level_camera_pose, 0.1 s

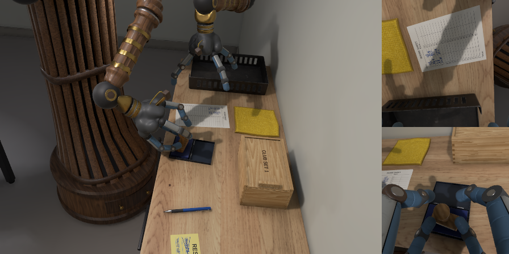R 11 736 862, 80 58 12, -38 65 -65, 58, tips 0 -39 179, 38 0 179, 0 39 179, -39 0 179. L 94 675 1132, 8 99 -11, -86 1 -50, 195, tips 0 137 159, 138 0 162, 0 -138 162, -138 0 162. Camera 816, 4 63 77, 100 -6 0
R503684465580558512462565435058t500500500i500500500m500500500r500500500 L524669533508599489414501450195t500500500i500500500m500500500r500500500

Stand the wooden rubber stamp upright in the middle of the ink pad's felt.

R502683466 Li501500500m500499500
